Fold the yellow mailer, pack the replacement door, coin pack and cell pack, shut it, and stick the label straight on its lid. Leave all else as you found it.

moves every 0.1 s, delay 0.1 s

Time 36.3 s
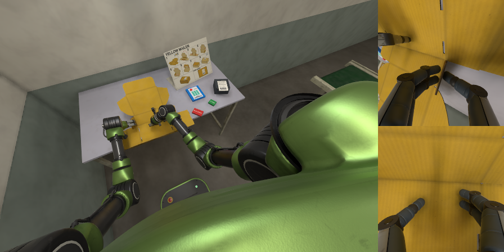C560 R443700374482591538586495551066t500460645i512543647m488543645e524650296 L401690362524577559412543480004t500511643i512491644m488490645e434650254

L520505492488481501500t500497499i500502500m500503499
L527508492482473500500t500496499
L529511495479468499500i500502499m500504499
L529514501479466499500t500495498i500503499m500505498
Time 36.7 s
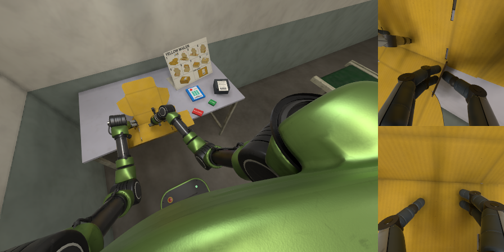C560 R443700374482591538586495551066t500460645i512543647m488543645e524649296 L407692360513584552419539457002t500509643i512492645m488489645e437649258

L527515505481467500500m500507498
L519511506487476500500i500503499
L511506504i500504499m500507498
Li500505498
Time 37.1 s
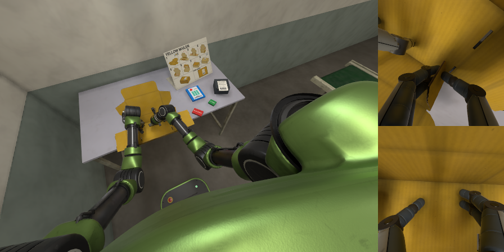C560 R443700374482591538586495551066t500460645i512543647m488543645e524650295 L414696361499592538437529428000t500508642i512492645m488491645e439644267

Lt500496499m500505498
hold
Li500505498m500504499
L501504500t500497499i500504498m500503499
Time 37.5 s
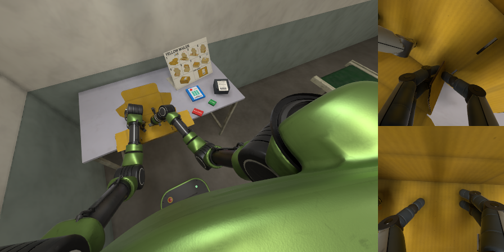C560 R443700374482591538586495551066t500460645i512543647m488543645e524650295 L415696361497593536441528424000t500508643i512492645m488492645e439643269

L501509500t500498500i500503499m500502500
L501514500t500499500
L500517500t500500501i500503499m500501500
L499515500i500503499
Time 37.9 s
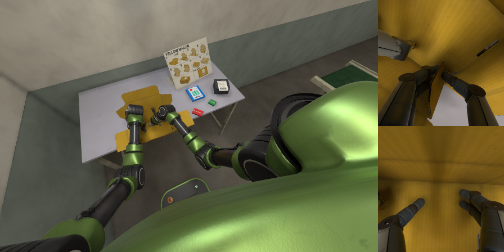C560 R443700374482591538586495551066t500459645i512543647m488543645e524650296 L415698361498593536441528424000t500509643i512492645m488492645e439643269

Li500502499m500499500
Li500503499m500501500
L500506501t500501501m500501500
hold
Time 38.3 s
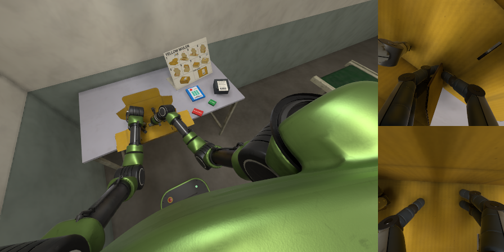C560 R443700374482591538586495551066t500459645i512543647m488543645e524649296 L415701361498593536441528424000t500508643i512491645m488491646e439643270

hold
R517494502500498499500 L500506501t500499500i500507497m500504498
R531477507502498501500t500499501i500497500m500497502 Lt500490496i500514494m500511495
R546469512505496504500t500502500i500499500m500499501 L500506501t500481490i500521489m500519491
R552467515508493508500t500509499i500495499m500494500 L500506501t500477486i500522489m500521489
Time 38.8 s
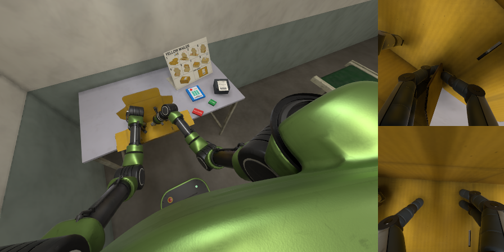C560 R449697375481590539585495552067t500457646i512542647m488542647e526650294 L415701361498593536441528424000t500507642i512491645m488492645e440643269

R557476515509491509500t500519497i500488499m500487499
R557481516510490509500t500504500i500495500m500495500 L500506500i500521490
R556483517510489510500t500502500i500497500m500497500
R554485519511488510500t500495501i500499500m500500501 L500507500
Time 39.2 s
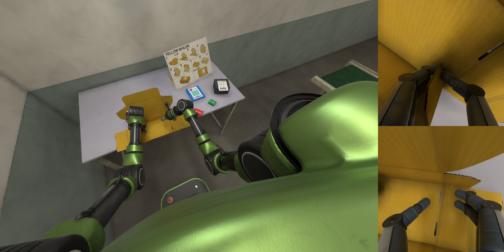C560 R468688381466583545579499561049t500468645i512535646m488534646e537653289 L415701361498593536441528424000t500506642i512492644m488493645e439643269

R546493527512482513500t500498501i500498500
R536502535513475516500m500499500
R520512542513470518500
R507518544513469518500 L500508500
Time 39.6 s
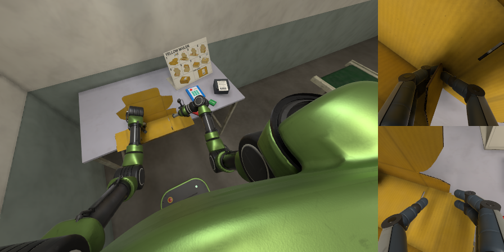C560 R480686389446571546565501576050t500466646i512533646m488533647e540653292 L415701361498593536441528424000t500506642i512492644m488493645e439643269

R491517532511475515500
R476511513508486511500
R468506491504499505500
R470503473501512499500
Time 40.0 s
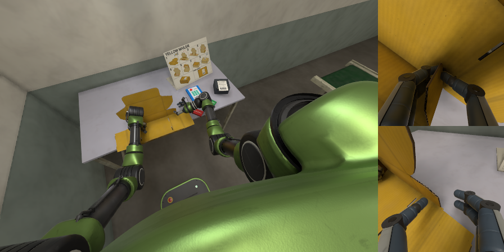C560 R475691397425555537544500590050t500466646i512533646m488533647e539647308 L415701361498593536441528424000t500506642i512492644m488493645e439643268

R478501464498523495500
R484498460495531493500
R484497461493536492500
R480496462491538492500
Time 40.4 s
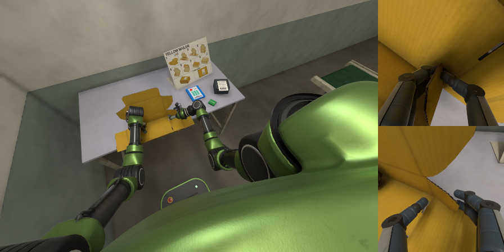C560 R469692388439561552565499576050t500466646i512533646m488534647e539653293 L415701361498593536441528424000t500506642i512492644m488493645e439643269

R473497464491536493500
R466497467491531495500
R460497473492522496500
R455497480494513498500m500497500
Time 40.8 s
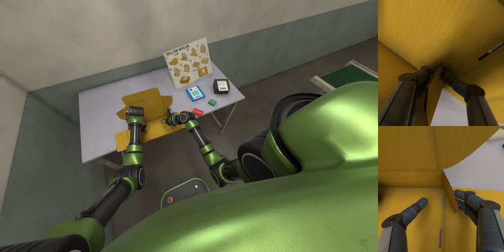C560 R462691377468571563589499546051t500466646i512533646m488535647e541656278 L415701361498593536441528424000t500506642i512492644m488493645e439643269

R453498490496506499500
R452499500m500499500
R461500505
R475500505i500497500m500501500
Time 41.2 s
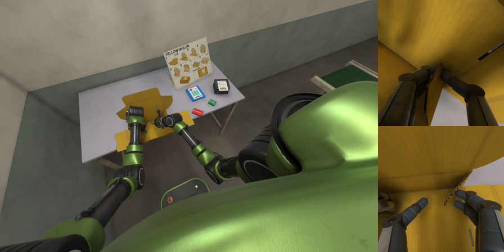C560 R447691374474574562592500539051t500466646i512535647m488532647e536655281 L415701361498593536441528424000t500506642i512492644m488493645e439643269

R499499504498499499500
R524496505496499498500i500497500
R544495508495499498500
R555495512495500498500
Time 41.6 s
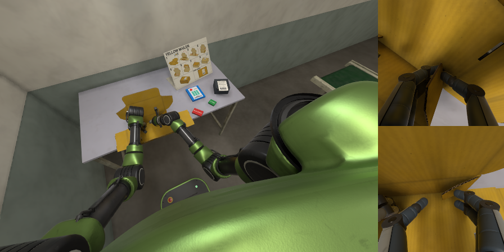C560 R449690376475576559592499540050t500466646i512532647m488533647e534654284 L415701361498593536441528424000t500506642i512492644m488493645e439643269

R558497516496500499500i500499500
R558499520i500501500
R548487515
R532465502
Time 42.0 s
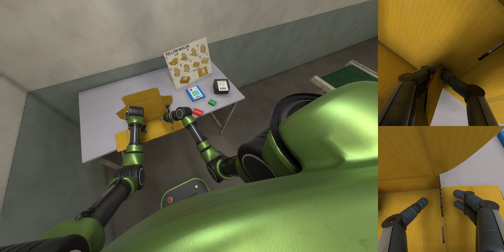C560 R467689382475579557592500540050t500466646i512532647m488533647e539655282 L415701361498593536441528424000t500506642i512492644m488493645e439643269

R519453481499500499500t500499500i500502500m500502500
R515460458497501497500
R517476440494501497500t500497500i500503500m500503500
R519490429493501497500
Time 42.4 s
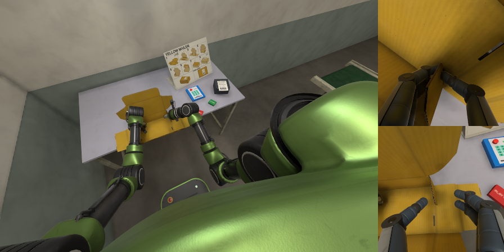C560 R474676372477580555592500539052t500465646i512534647m488534647e542656276 L415701361498593536441528424000t500506642i512492644m488493645e439643269

R519496425493500497500t500497500i500504500m500503500
R519500424493500497500
R517512434494500497500t500498500m500502500
R512532451495500498500
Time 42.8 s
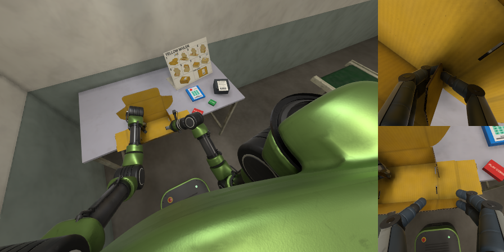C560 R479675351479584550592500539057t500462646i512537647m488537647e550656263 L415701361498593536441528424000t500506642i512492644m488493645e439643269

R507548473
R501553492498500499500
R499540510500495497500
R499517527502486493500
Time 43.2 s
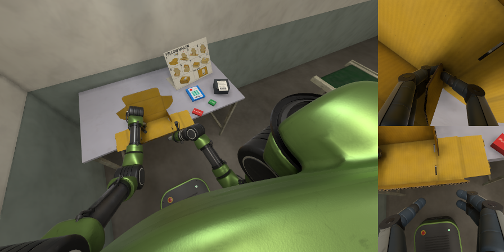C560 R481691342481586546592499540059t500461646i512538647m488537647e557654253 L415701362498593536441528424000t500506642i512492644m488493645e439643270

R498500536505477488500
R496493536506469483500
R493495530508464480500
R490497522508462479500
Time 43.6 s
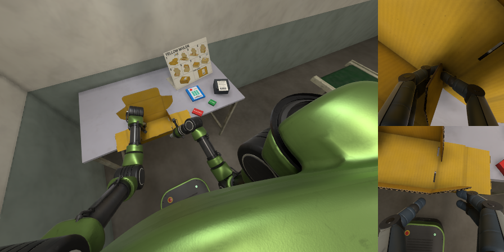C560 R481691352480586546578485561059t500461646i512538647m488537647e550656262 L415701361498593536441528424000t500506642i512492644m488493645e439643269

R488498516508461479500t500501500i500499500m500499500
R487498511508461479500
R482498505508462480500t500503500i500498500m500498500
R476498499507466481500t500506499i500495500m500495500
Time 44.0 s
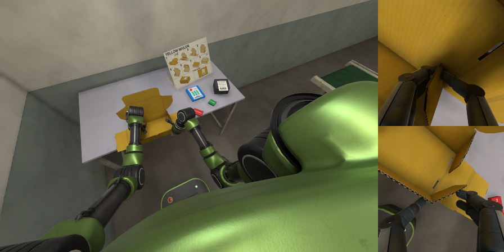C560 R477690357480586546535462586057t500462646i512537647m488537647e541656277 L415701361498593536441528424000t500506642i512492644m488493645e439643269

R471498492506474486500t500513498i500490499m500490499
R471498487503484491500t500520495i500484497m500484497
R476499486t500518495i500484497m500485497
R482499488500498499500t500512497i500489498m500491498
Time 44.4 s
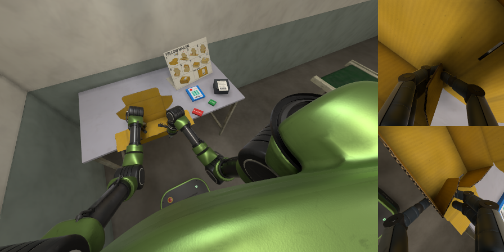C560 R468690354480587546509455589029t500478643i512526645m488523644e535655281 L415701361498593536441528424000t500506642i512492644m488493645e439643269

R487499490t500508499i500490499m500493499
R490499491500502501500t500502502i500495500m500497501
R492499492500502501500t500500501i500499500m500499500
R493500492500503501500t500498499i500504500m500501499
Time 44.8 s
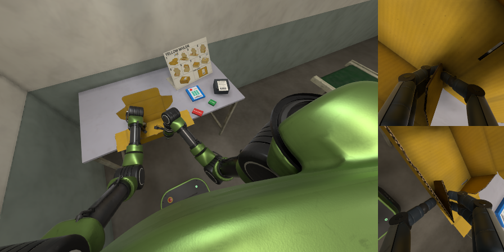C560 R465690351481587546509455589019t500483643i512519645m488519645e535655281 L415701361498593536441528424000t500506642i512492644m488493645e439643269

R494500493t500502498i500501500m500498499
R495500493499503502500i500499500m500497499
R496500494499503502500t500497502i500501501m500501501
R497500494499504502500t500507499i500493499m500493499
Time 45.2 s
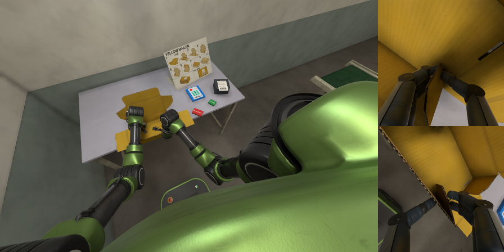C560 R463689349481587546513456589021t500482642i512520645m488520645e535655280 L415701361498593536441528424000t500506642i512492644m488493645e439643269

R497501494499504502500t500518493i500484495m500484495
R497501494499504502500t500524488i500480492m500479492
R498500496499503502500t500519490i500485494
Rt500517493i500490497m500479493
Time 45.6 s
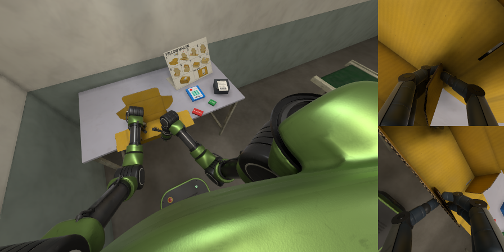C560 R462690347481587546517457589008t500489640i512510642m488517644e536655279 L415701361498593536441528424000t500506642i512492644m488493645e439643269

R501492498501501502500t500512497i500494499m500485496
R505479497504501503500t500506500i500499501m500490498
R508467497507501503500t500503498m500495498
R511458496508501504500t500502498i500500499m500500499
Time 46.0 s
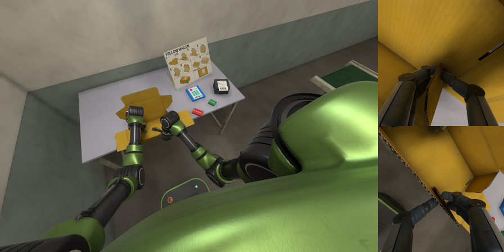C560 R463687346479585548519456588009t500486643i512509643m488517646e537655278 L415700361498593536441529424000t500506642i512492644m488493645e439643269

R510463496507501503500t500501498i500502499m500502499
R506477497t500497500i500505500m500503500
Rt500493502i500509502m500504501
R501498500501500500500t500492503i500509503m500503501
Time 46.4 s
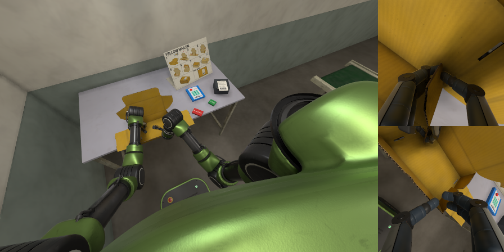C560 R466676346477581554521450584010t500487641i512512643m488518645e539656276 L415701362498593537441528424000t500506641i512492644m488493645e439643269

R500500500t500492504i500508503m500503502
Rm500503501
R500500500t500496501i500503501m500502501
Rt500498501i500502501
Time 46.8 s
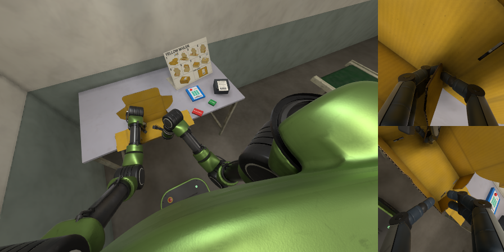C560 R466676346477581554521450584024t500479645i512520646m488521646e539656275 L415701361498593536441528424000t500506641i512492644m488493645e439643269

R499500501
R499501501
hold
hold
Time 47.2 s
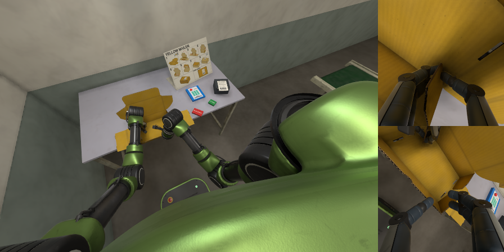C560 R466676346477581554521450584027t500477646i512522647m488522646e539656276 L415701361498593536441528424000t500506641i512492644m488493645e439643269

hold
R491490521496507512500t500499500i500501500
R482481542493515523500m500501500
R475473560490521533500
R473471565489523536500
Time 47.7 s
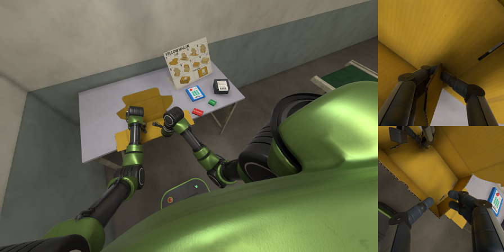C560 R463674351473580553530455584028t500477646i512522647m488522646e538655278 L415701362498593537441529424000t500506641i512492644m488493645e439643270

R472470566489523538500
R472471567490522537500
R472478568494517532500
R473486566499512524500
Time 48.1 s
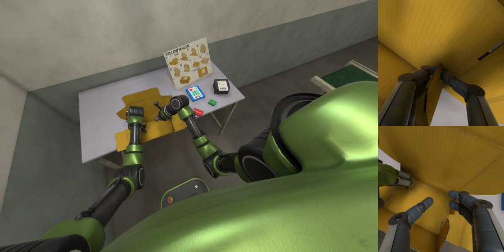C560 R452663374453571553566488574029t500476646i512523647m488523647e532652291 L415701361498593536441528424000t500506641i512492644m488493645e439643269

R480493549502507515500
R492497526t500501500m500499500
R517499499498502500500
R541501480493502494500i500501501
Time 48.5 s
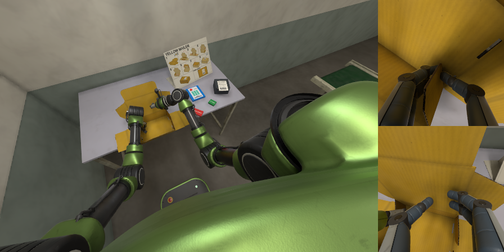C560 R446661389447563557573500569028t500476646i512520646m488523647e530650297 L415701361498593537441529424000t500505641i512491645m488493645e439643269

R559502469489503490500i500502501m500499500
R566503464488504489500t500501500
R568504462487504489500t500505498i500498499m500497499
R568506461488504489500t500501500i500499500m500499500
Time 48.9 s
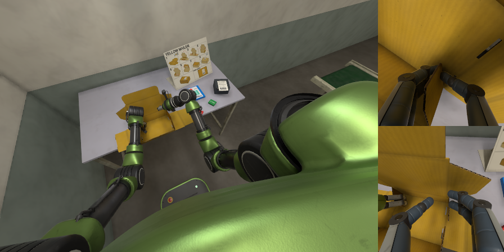C560 R464661380455573551575500566027t500478646i512521647m488521646e537653289 L415701362498593537441529424000t500505641i512491645m488493645e439643269

R564515461490503490500
R560527460492502492500
R554539460
R547544462
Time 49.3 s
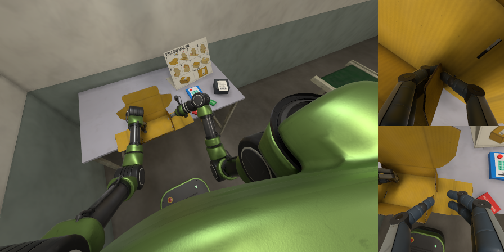C560 R483665369463581545577500564025t500479646i512520647m488521646e542655280 L415701362498593537441529424000t500505641i512491645m488493645e439643269

R532535472
R517520484
hold
hold
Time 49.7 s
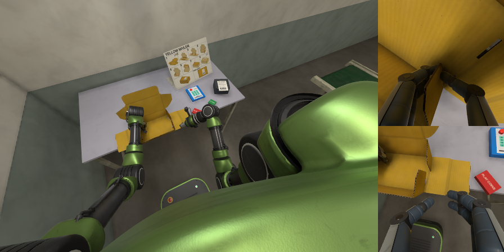C560 R495677360464583544577500564025t500478646i512520647m488521646e546656266 L415701362498593537441529424000t500505641i512491645m488493645e439643269

R500500499
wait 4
R499499499
hold
hold
R500500499
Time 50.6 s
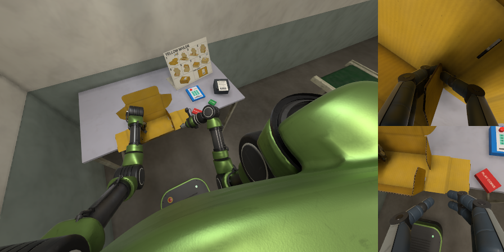C560 R495677359465583544577499563025t500478646i512520647m488521646e547656266 L415701362498593537441529424000t500505641i512491645m488493645e439643269

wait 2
R503522502503497512500t500501500i500499500m500499500
R506544504506494524500i500499500m500501500 L500509497
R510563505509492535500t500504498i500497499m500498499 L500510497
R511569505512494538500t500501500i500499500m500499500 L500511497
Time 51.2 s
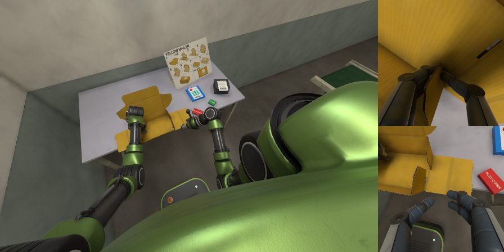C560 R496683360456578544575506566024t500479646i512520647m488520646e547656263 L415701362498593537441529424000t500505641i512491645m488493645e439643269

R508571504516499536500
R502568505518506530500t500498501i500501501 L500512497
R493549515517515521500i500501500
R487524525513522511500t500497500i500503500m500503500
